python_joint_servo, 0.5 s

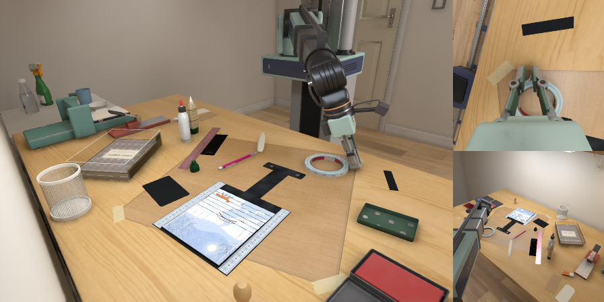R joints -43 82 92 121 22 -77 102, 500 531 19, -17 34 -93, 90 44 0, 13. Torso joints 582. Camera 1151 822 382, -56 -70 -44, -76 64 -5
arm.servo_j([-0.749, 1.434, 0.092, 0.121, 0.382, -1.337, 1.788])
arm.gripper.move(0.013)
torso.move(0.582)

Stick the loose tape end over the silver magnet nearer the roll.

arm.servo_j([-0.633, 1.361, 0.088, 0.116, 0.801, -1.307, 1.546])
